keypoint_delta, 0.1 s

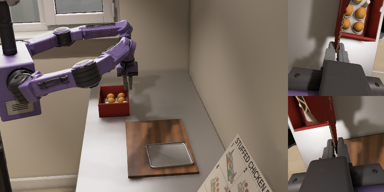R -96 704 1699, -2 97 23, 100 0 7, 12. L -118 716 2017, 3 87 -50, -100 0 -7, 10. Base. Camera 880, -1 41 91, 100 3 0

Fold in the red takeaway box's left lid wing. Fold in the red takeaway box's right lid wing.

R500500500512501501488501499 L501500500508499500489499499 B500500500
